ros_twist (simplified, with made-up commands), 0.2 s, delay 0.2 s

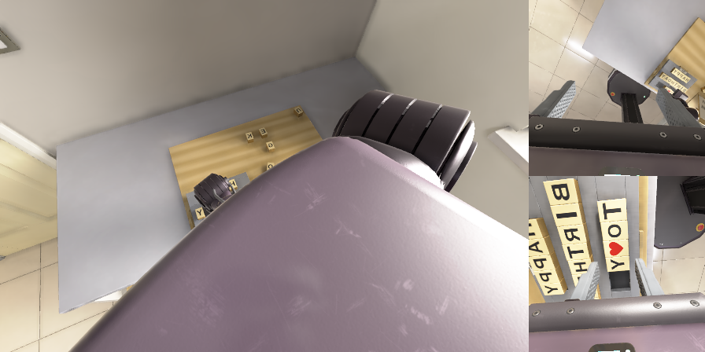R 316 -126 65, 0 0 -100, -89 46 0, 48. L 545 193 542, 0 0 -100, 0 -100 0, 110. Base. Head -50 64. Camera 95 -47 760, 28 -34 -90, -77 -64 0

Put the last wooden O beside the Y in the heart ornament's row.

right_twist: {linear: {x: 0.022, y: -0.254, z: 0.009}, angular: {x: -0.19, y: 0.38, z: -0.53}}
right_gripper: {position: 0.048}
left_twist: {linear: {x: 0.000, y: 0.000, z: 0.000}, angular: {x: 0.00, y: 0.00, z: 0.00}}
left_gripper: {position: 0.110}
cmd_vel: {linear: {x: 0.000, y: 0.000}, angular: {z: 0.00}}
head: {pan: 0.00, tilt: 0.00}
